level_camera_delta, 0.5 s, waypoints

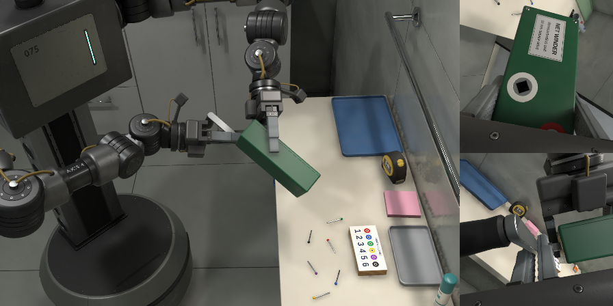R -32 771 866, 98 17 6, 17 -82 -54, 6. L 35 748 792, 1 55 -83, 18 -82 -54, 80. Camera 961, -5 68 73, 100 7 0

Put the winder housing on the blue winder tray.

R504486492498503495495 L496508506500502497490
